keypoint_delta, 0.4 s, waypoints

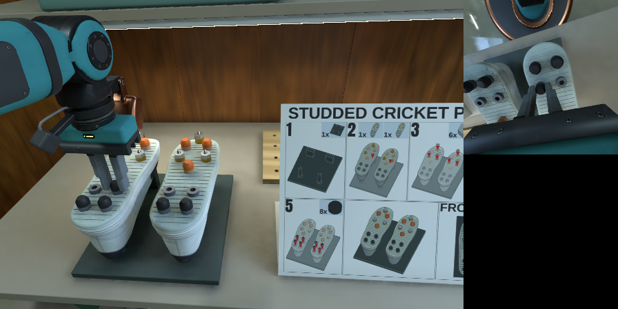R -217 317 404, 0 100 0, -99 0 13, 20. Base. Camera 478, -3 55 83, 100 5 0

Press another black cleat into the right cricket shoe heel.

R500494500516501499486501503 B500500500
